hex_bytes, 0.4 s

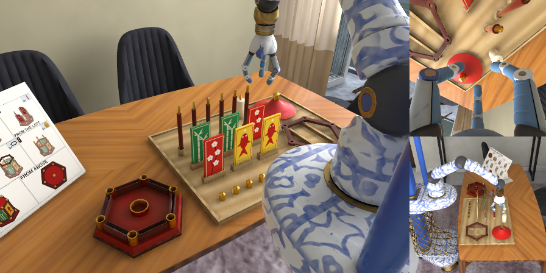R 181 445 996, 0 100 0, -70 0 71, 55, tips 0 -36 146, 31 18 146, -31 18 147. Base. Camera 1366, -1 57 82, 100 1 0

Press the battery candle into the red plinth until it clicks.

90EA799C48077FCA819A5800800800800800800800800800800800800
